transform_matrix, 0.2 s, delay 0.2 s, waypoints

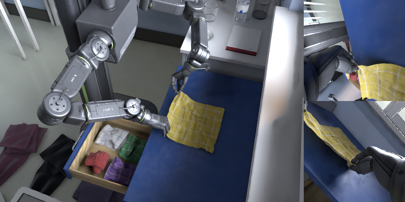R 395 -302 157, 24 6 -97, 94 22 25, 0, tips 14 38 104, 20 44 106, 3 39 104, -11 39 102, -24 40 92. L 397 -77 160, 6 -80 -59, 82 -30 49, 0, tips 11 -35 105, 17 -39 104, 2 -39 106, -10 -38 102, -23 -40 91. Base. Camera 606 -992 1217, -23 60 -77, 95 32 -3
right matrix: -0.227 0.943 0.242 0.395 0.974 0.220 0.056 -0.302 -0.001 0.248 -0.969 0.157; gripper: 0.000; thumb: 0.014 0.038 0.104; index: 0.020 0.044 0.106; middle: 0.003 0.039 0.104; ring: -0.011 0.039 0.102; little: -0.024 0.040 0.092
left matrix: 0.569 0.820 0.064 0.397 0.515 -0.295 -0.804 -0.077 -0.641 0.491 -0.591 0.160; gripper: 0.000; thumb: 0.011 -0.035 0.105; index: 0.017 -0.039 0.104; middle: 0.002 -0.039 0.106; ring: -0.010 -0.038 0.102; little: -0.023 -0.040 0.091
base: 0.000 0.000 0.000

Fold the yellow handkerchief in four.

right matrix: -0.210 0.957 0.200 0.414 0.978 0.206 0.042 -0.303 -0.001 0.205 -0.979 0.186; thumb: 0.015 0.056 0.094; index: 0.017 0.031 0.100; middle: 0.004 0.036 0.103; little: -0.023 0.040 0.092
left matrix: 0.316 0.945 0.083 0.418 0.567 -0.118 -0.816 -0.077 -0.761 0.304 -0.573 0.188; thumb: 0.015 -0.057 0.095; index: 0.016 -0.028 0.099; middle: 0.004 -0.032 0.102; ring: -0.010 -0.039 0.102; little: -0.023 -0.041 0.091
